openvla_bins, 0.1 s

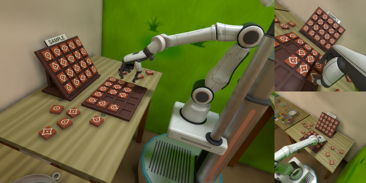R -56 -83 1077, -20 82 54, -95 -29 10, 36, tips 21 27 177, 22 106 178, 9 62 102, -14 58 90, -31 56 81. Base. Camera 602, 14 -83 -55

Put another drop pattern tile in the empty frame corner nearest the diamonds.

127 117 143 129 125 124 67 128 128 128 128 128 128 128 128 129 128 128 128 128 128 128 128 128 128
